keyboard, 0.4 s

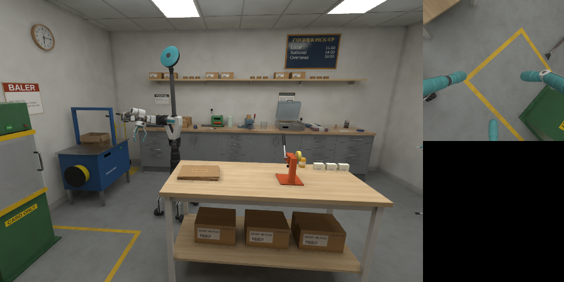R -754 518 2053, -8 93 -37, -96 -17 -23, 93, tips 0 -53 199, 46 27 199, -46 26 199. Base. Camera 1630, 0 24 97, 100 0 0

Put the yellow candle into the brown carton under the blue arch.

> d1 B -11 57 4.1
